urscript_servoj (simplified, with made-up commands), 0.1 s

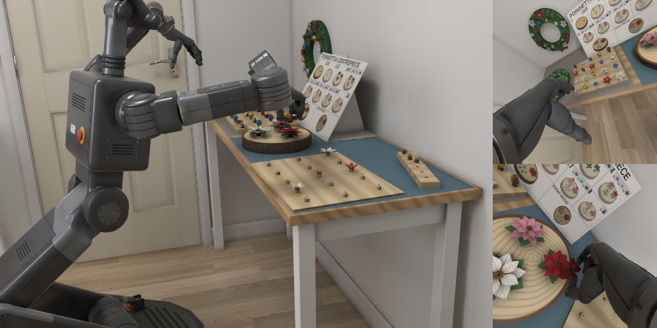R joints 111 28 -89 93 64 -83 67, 613 -96 98, -2 -5 -100, 100 -4 -2, 14, tips 17 26 107, 17 66 108, 6 44 67, -10 41 59, -22 40 54. L joints 117 73 -62 102 85 -98 28, 478 396 264, 0 0 -100, -100 0 0, 96, tips 15 12 123, 21 -106 124, 4 -106 125, -13 -107 122, -28 -104 102. Torso joints 157. Base. Camera -377 -1479 501, 48 82 -30, 85 -52 -5
right: servoj([1.9331, 0.4968, -1.5609, 1.6182, 1.1143, -1.4441, 1.1691])
right: rq_move(218)
right: set_thumb([0.017, 0.026, 0.107])
right: set_index([0.017, 0.066, 0.108])
right: set_middle([0.006, 0.044, 0.067])
right: set_ring([-0.010, 0.041, 0.059])
right: set_little([-0.022, 0.040, 0.054])
left: servoj([2.0392, 1.2685, -1.0826, 1.7857, 1.4866, -1.7130, 0.4850])
left: rq_move(0)
left: set_thumb([0.015, 0.012, 0.123])
left: set_index([0.021, -0.106, 0.124])
left: set_middle([0.004, -0.106, 0.125])
left: set_ring([-0.013, -0.107, 0.122])
left: set_little([-0.028, -0.104, 0.102])
set_torso([0.157])
set_base([0.000, 0.000, 0.0000])

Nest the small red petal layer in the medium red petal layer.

right: servoj([1.9289, 0.4517, -1.5517, 1.5476, 1.1160, -1.4151, 1.1164])
right: rq_move(223)
right: set_thumb([0.017, 0.027, 0.106])
right: set_index([0.018, 0.063, 0.107])
right: set_middle([0.006, 0.044, 0.068])
right: set_ring([-0.010, 0.041, 0.060])
right: set_little([-0.021, 0.040, 0.054])
left: servoj([2.0396, 1.2679, -1.0824, 1.7868, 1.4872, -1.7140, 0.4865])
set_base([0.000, 0.000, 0.0003])
